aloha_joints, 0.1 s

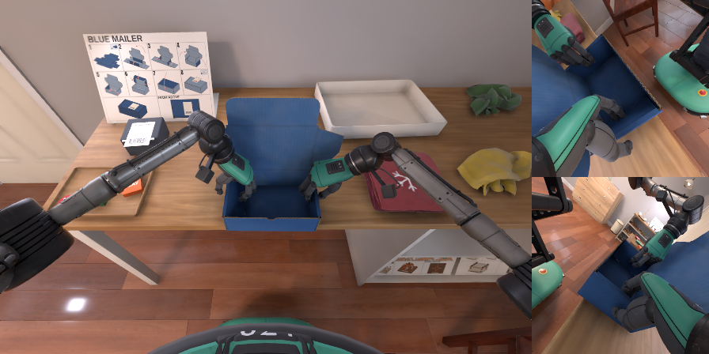R joints 31 37 -38 83 90 -73 -78, 448 -134 48, 2 16 -99, -6 98 16, 4, tips 16 39 123, 22 58 123, 6 58 122, -11 45 57, -22 42 51. L joints 48 29 -58 88 62 -82 -45, 453 96 61, 1 37 -93, 0 93 37, 45, tips 15 -19 124, 24 -77 126, 6 -80 126, -10 -40 66, -21 -39 59. Torso joints 316. Base. Head 0 49. Camera 98 0 585, 62 0 -79, 0 -100 0
[0.841, 0.510, -1.014, 1.530, 1.087, -1.432, -0.780, 0.47, 0.015, -0.019, 0.124, 0.024, -0.077, 0.126, 0.006, -0.080, 0.126, -0.010, -0.040, 0.066, -0.021, -0.039, 0.059, 0.548, 0.651, -0.657, 1.455, 1.570, -1.268, -1.356, 0.04, 0.016, 0.039, 0.123, 0.022, 0.058, 0.123, 0.006, 0.058, 0.122, -0.011, 0.045, 0.057, -0.022, 0.042, 0.051, 0.316, 0.000, 0.000, 0.000, 0.000, 0.852]

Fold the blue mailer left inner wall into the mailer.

[0.843, 0.499, -1.018, 1.507, 1.083, -1.428, -0.789, 0.38, 0.015, -0.029, 0.124, 0.023, -0.079, 0.126, 0.006, -0.081, 0.125, -0.010, -0.041, 0.066, -0.021, -0.039, 0.060, 0.548, 0.624, -0.670, 1.394, 1.576, -1.273, -1.373, 0.00, 0.019, 0.067, 0.109, 0.022, 0.051, 0.120, 0.006, 0.052, 0.119, -0.011, 0.044, 0.056, -0.022, 0.042, 0.051, 0.315, 0.000, 0.000, 0.000, -0.001, 0.849]
